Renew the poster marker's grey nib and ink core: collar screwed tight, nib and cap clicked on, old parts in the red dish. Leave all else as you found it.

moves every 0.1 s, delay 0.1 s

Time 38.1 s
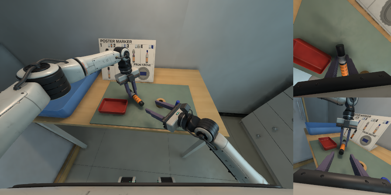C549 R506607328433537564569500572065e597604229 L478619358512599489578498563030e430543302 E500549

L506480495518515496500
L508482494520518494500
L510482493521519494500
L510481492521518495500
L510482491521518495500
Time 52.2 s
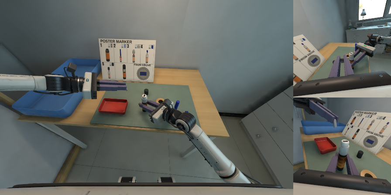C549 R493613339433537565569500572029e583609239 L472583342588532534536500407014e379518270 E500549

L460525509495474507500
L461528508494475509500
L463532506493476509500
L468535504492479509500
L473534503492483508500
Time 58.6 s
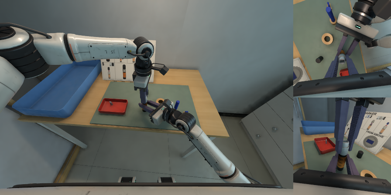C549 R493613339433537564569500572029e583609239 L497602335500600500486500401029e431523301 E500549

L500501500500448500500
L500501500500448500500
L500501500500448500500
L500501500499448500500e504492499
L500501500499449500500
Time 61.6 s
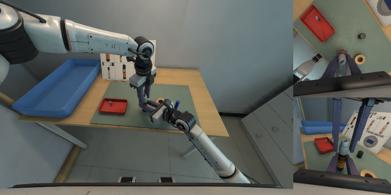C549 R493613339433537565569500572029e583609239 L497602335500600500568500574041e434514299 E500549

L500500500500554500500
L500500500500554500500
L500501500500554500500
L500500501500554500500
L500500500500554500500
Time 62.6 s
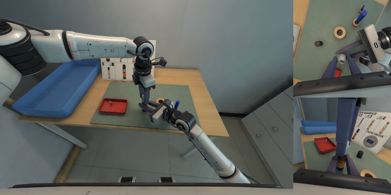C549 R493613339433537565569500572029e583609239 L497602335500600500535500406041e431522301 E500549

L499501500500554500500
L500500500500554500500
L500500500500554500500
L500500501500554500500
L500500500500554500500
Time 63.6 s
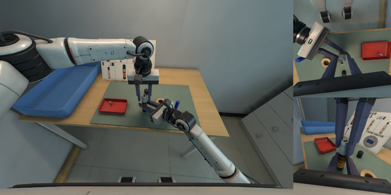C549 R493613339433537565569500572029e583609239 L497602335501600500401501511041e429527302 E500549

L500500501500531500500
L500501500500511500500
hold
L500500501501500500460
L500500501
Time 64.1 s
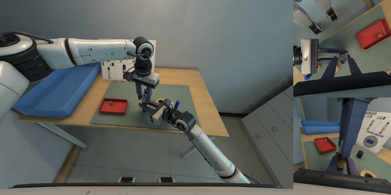C549 R493613339433537565569500572029e583609239 L497602335501600500412501547041e430527302 E500549

hold
hold
hold
hold
L500500500499496500500
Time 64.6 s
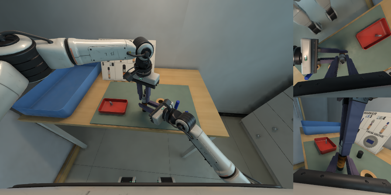C549 R493613339433537564569500572029e583609239 L497602335501600501412500547029e429527302 E500549

L500500500499477500500
L500500500500457500500
L500500500500448500500
L500500500499446500500
L500500500499446500500
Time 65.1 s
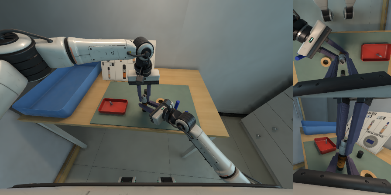C549 R493613339433537564569500572029e583609239 L497602335500600501401501485029e430526302 E500549

L500500500499446500500
L499500500499446500500e501493499
L499500500499446500500
L500500500499446500500
L500500500499446500500
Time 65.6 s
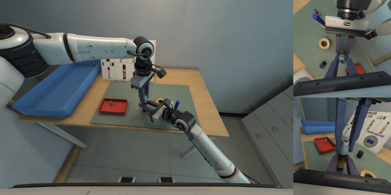C549 R493613339433538564569500572029e583609239 L497602335500600501461501408029e430524301 E500549

L499500500499446500500
L499500499500446500500
L499500499500446500500
L500500500499446500500e502491498
L500500500499446500500
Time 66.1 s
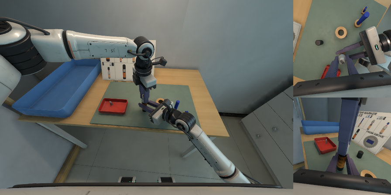C549 R493613339433537564569499572029e583609239 L497602335500600501557501418029e431521301 E500549

L500500499499446500500
L500500499500446500500
L500500499500446500500
L500500500500446500500
L500500500500446500500
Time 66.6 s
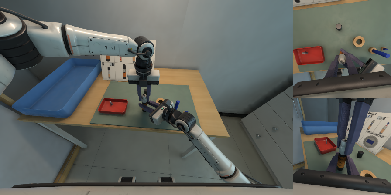C549 R493613339433537565569499572029e583609239 L497602335500600500600500506029e433517300 E500549

L500500500500446500500
L500500500500446499500
L500500500500446500500e504489497
L500500500500446500500
L500500500500446500500
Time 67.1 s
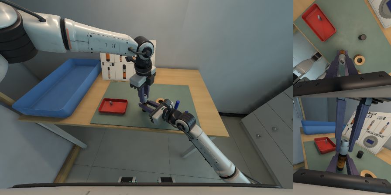C549 R493613339433537565569500572029e583609239 L497602335500600500547500588029e434513299 E500549

L500500500500450500500
L500500500500468500500
hold
hold
hold
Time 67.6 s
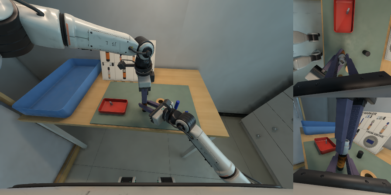C549 R493613339433537565569500572029e583609239 L497602335500600500490500600029e436510298 E500549

L500500500500500500512
hold
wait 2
L500500501
hold
L500500500500512500500
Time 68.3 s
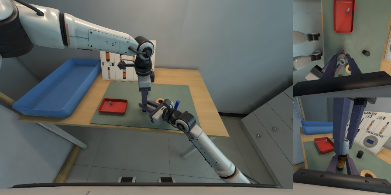C549 R493613339433537565569500572029e583609239 L497602335500600500490500600041e436510298 E500549

L500500500500534500500
L500500500500549500500
L500501501500553500500
L500501500500554500500
L500500500500554500500
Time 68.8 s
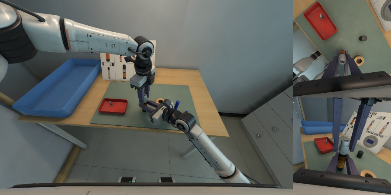C549 R493613339433537565569500572029e583609239 L497602335500600500560500580041e434513299 E500549

L500500501500554500500
L500501501500554500500
L500501500500554500500e498505501
L500500500500554500500
L500500500500554500500
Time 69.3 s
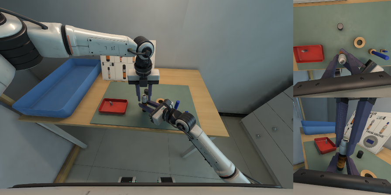C549 R493613339433537565569500572029e583609239 L497602335500600500600500491041e432518300 E500549

L500501500500554500500
L500500500500554500500
L500500500500554500500
L500500501500554500500
L500501501500554500500
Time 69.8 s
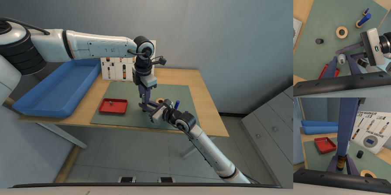C549 R493613339433537565569500572029e583609239 L497602335500600500544500410041e431521301 E500549

L500501500500553500500e498503500
L500500500500553500500
L500500500500554500500
L500500501499554500500
L500501500499554500500
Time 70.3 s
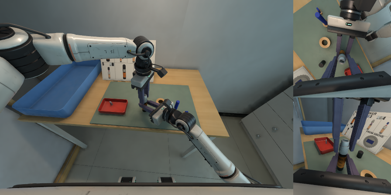C549 R493613339433537565569500572029e583609239 L497602335500600500447500415041e430524301 E500549

L501501500500554500500
L500500500500554500500
L500500500500554500500e500501500
L500500500500554500500
L500500500500554500500
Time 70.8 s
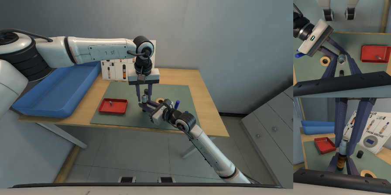C549 R493613339433537565569500572029e583609239 L497601335500600500400500500041e430526302 E500549

L500501500500542500500
L500501501500520500500
L500500501500505500500
hold
L500500500500500500460
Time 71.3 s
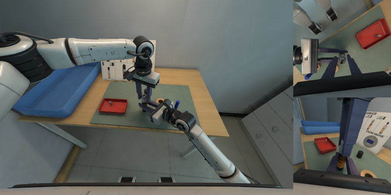C549 R493613339433537565569500572029e583609239 L497602335500600500412500547041e430528302 E500549

hold
hold
hold
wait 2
L500500500500487500500
L500500500500466500500
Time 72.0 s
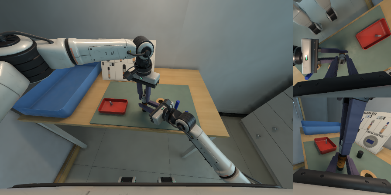C549 R493613339433537565569500572029e583609239 L497601335500600500412500547029e430528302 E500549

L500500500500451500500
L500500501500447500500e502495500
L500500501500446500500
L500500500500446500500
L499500500500446500500
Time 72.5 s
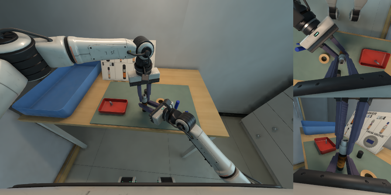C549 R493613339433537564569500572029e583609239 L497602335500600500406501466029e430526302 E500549

L499500500499446500500e501493499
L499500500499446500500
L499500500499446501500
L499500500499446501500
L499500500499446500500
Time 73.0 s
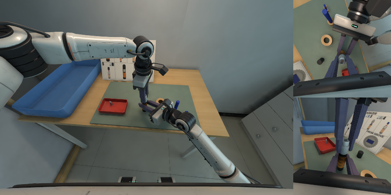C549 R493613339433537564569500572029e583609239 L497601335501600501480501402029e430523301 E500549

L499500499499446500500
L499500499499446500500
L499500499499446500500
L500500499499446500500e504492499
L500500499499446500500
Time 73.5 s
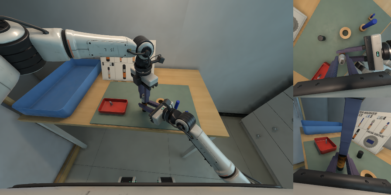C549 R493613339433537564569499572029e583609239 L497601335500600501573500431029e431521301 E500549

L500500499499446500500
L500500499499446500500
L500500499499446500500
L500500499499446500500
L500500499500446500500e505490498
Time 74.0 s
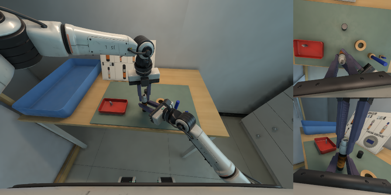C549 R493613339433537564569500572029e583609239 L497601335500600500597500526029e433517300 E500549

L500500499500446500500
L500500500500446499500
L500500500500446499500
L501500500499446500500
L501500500500458500500
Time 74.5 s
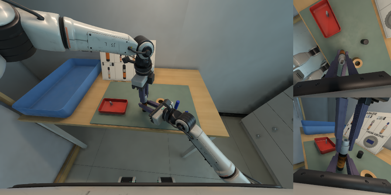C549 R493613339433537565569499572029e583609239 L497601335500600500528500596029e434512299 E500549

L500500500500479500500
hold
L500500501
hold
L500500500500500500512
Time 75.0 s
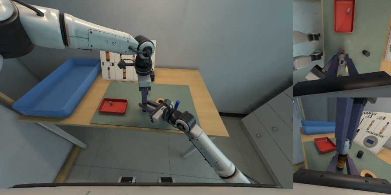C549 R493613339433537564569500572029e583609239 L497601335500600500490500599029e436510298 E500549

hold
hold
hold
L500500501
hold
L500500500500513500500
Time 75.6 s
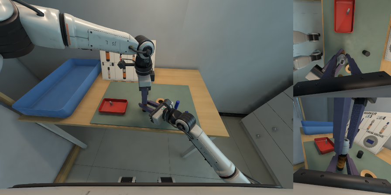C549 R493613339433537564569500572029e583609239 L497601335500600500490500599041e436510298 E500549

L500500500500534500500
L500501500500549500500
L500501501500553500500
L500500501500554500500e497507502
L500500500500554500500
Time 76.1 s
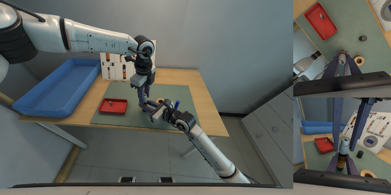C549 R493613339433537564569500572029e583609239 L497601335500600500560500580041e434513299 E500549

L500500500500554500500
L500501500500554500500
L500501501500554499500
L500500500500554500500
L500501500500554500500
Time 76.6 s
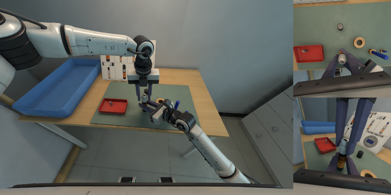C549 R493613339433537564569500572029e583609239 L496601335500600500600500491041e432518300 E500549

L501500500500554500500e500504501
L500500500500554500500
L500500500500554500500
L500501501500554500500
L500501501500554500500
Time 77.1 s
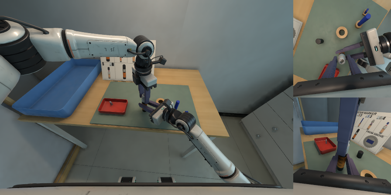C549 R493613339433537565569500572029e583609239 L497601335500600500544500410041e431521301 E500549

L500500500500554500500
L500500500500554500500
L500500500500554500500
L500501500499554500500e500502500
L500501500500554500500
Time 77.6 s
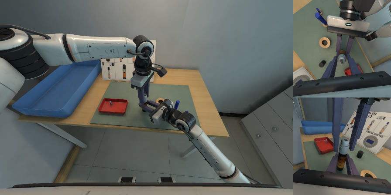C549 R493613339433537565569500572029e583609239 L497601335500600500447500415041e430524301 E500549

L500500501500554500500
L500500500500554500500
L500500500500553500500
L500500500500554500500
L500501501500554500500
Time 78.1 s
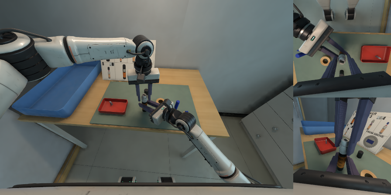C549 R493613339433537565569500572029e583609239 L497601335501600500400501500041e429526302 E500549

L500501501500542500500
L500500500500520500500
hold
hold
L500500501500500501460
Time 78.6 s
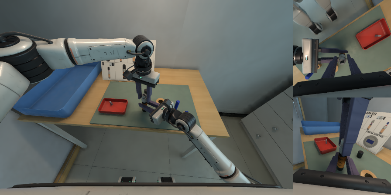C549 R493613339433537565569500572029e583609239 L497601335501600500412501547041e429528302 E500549

hold
hold
hold
hold
hold
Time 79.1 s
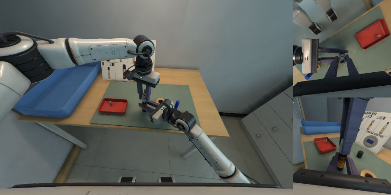C549 R493613339433537565569500572029e583609239 L497601335500600500412500547029e430528302 E500549

L500500500500487500500
L500500500500466500500e499495499
L500500500500451500500
L500500500500447500500
L500500500500446500500
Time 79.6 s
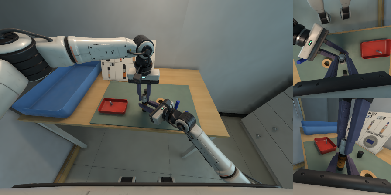C549 R493613339433537564569500572029e583609239 L497601335500600500400500495029e430526302 E500549

L500500500500446500500
L500500500500446500500
L500500500500446500500e501492499
L499500500500446500500
L499500500500446500500
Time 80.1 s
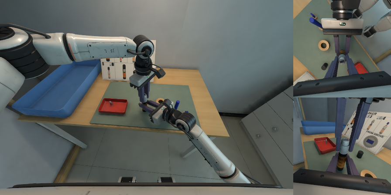C549 R493613339433537564569500572029e583609239 L497601335501600500451500413029e430524301 E500549

L499500500500446501500
L499500500499446501500
L500500500499446500500
L499500500500446500500
L499500500500446500500
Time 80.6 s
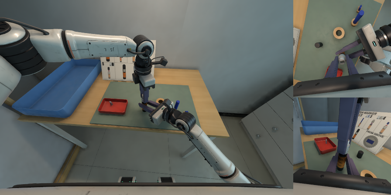C549 R493613339433537564569500572029e583609239 L497601335501600500549500413029e431522301 E500549

L500500500499446500500e503493499
L500500500499446500500
L500500499499446500500
L500500499499446500500
L500500499499446500500
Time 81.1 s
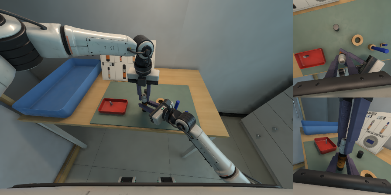C549 R493613339433537564569500572029e583609239 L497601335500600501600500496029e432518300 E500549

L500500500499446500500e505490498
L500499500499446500500
L500498500500446500500
L500497500500446500500
L500497500500446500500
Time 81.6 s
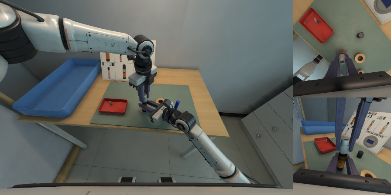C549 R493613339433537564569500572029e583609239 L497601335500600500556499583029e434513299 E500549

L500496500500446500500
L500497500500458500500
L500500500499479500500
hold
hold
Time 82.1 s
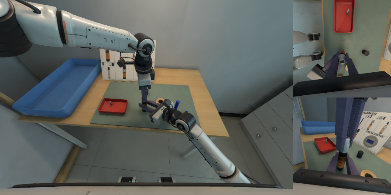C549 R493613339433537564569500572029e583609239 L497599335500600500490500599029e435509298 E500549

L500500501
L500498501500503500500
L500495500500507500500
L500490501500515500500
L500483501500524500500
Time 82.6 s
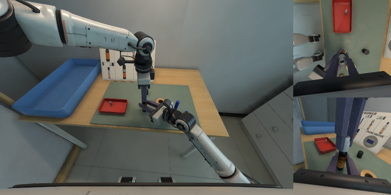C549 R493613339433537565569500572029e583609239 L497598335500600500498500600029e435509298 E500549

L500480502500530500500
L500481505500534500500
L501487510500536500500
L501495517500536500500
L502501523500536500500
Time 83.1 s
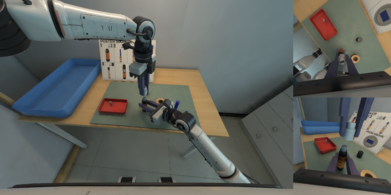C549 R493613339433537565569500572029e583609239 L497589338500600500555500583029e434509298 E500549

L503504526500537500500
L502508526501537500500
L502513523501537500500
L501521518501537499500
L501531511501537499500
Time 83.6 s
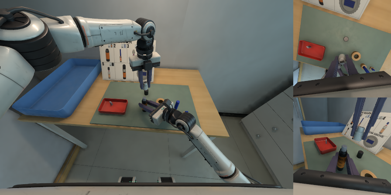C549 R493613339433537565569500572029e583609239 L498593351500600499596500529029e442518301 E500549

L500539506501537500500
L500544502501537500500
L500544500501535500500
L500541500500531500500
L501534500500524500500
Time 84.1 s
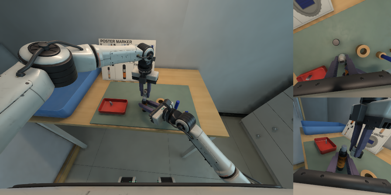C549 R493613339433537565569500572029e583609239 L498615353500600500593500463029e444531303 E500549

L501524500500516500500
L500514501501508499500
L500507500
L500503500500501500516
hold
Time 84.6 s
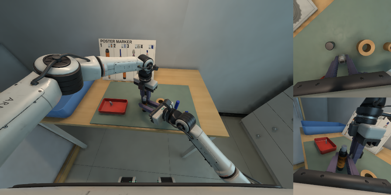C549 R493613339433537565569500572029e583609239 L498625353500600501583500444029e445538303 E500549

hold
hold
hold
L500500501
hold
hold
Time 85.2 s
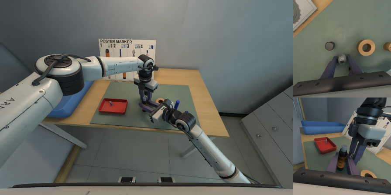C549 R493613339433537565569500572029e583609239 L498625353500600500583500444045e446539303 E500549

hold
L500494500
L500486500
L499475500501500499500
L499466500502502497500e484475500
L498460500504505493500
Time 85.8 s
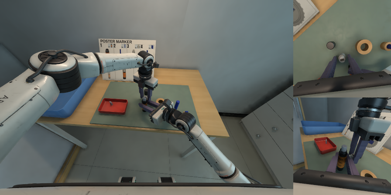C549 R493613339433537565569500572029e583609239 L498619353501600501583500444045e444535303 E500549

L497459500507508490500
L496460499510511486500
L496462498512514482500
L495466495513515481500
L496471492513515481500
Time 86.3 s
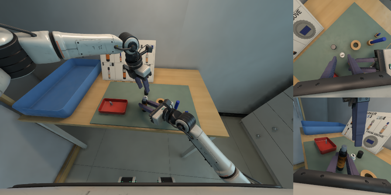C549 R493613339433537565569500572029e583609239 L496597353524596515571494430045e420523299 E500549

L497482486512516481500
L497493481513516481496
L497501476513515480500
L498506473512515481494
L500510476511513483500
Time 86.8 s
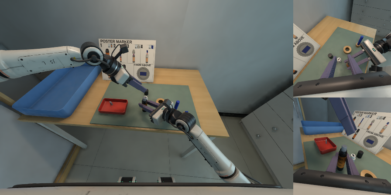C549 R493613339433537564569500572029e583609239 L494589344561575525545494411045e391532285 E500549

L502511481509511486500
L505514488506507491500
L508515495503504495497
L510514500
L508512502
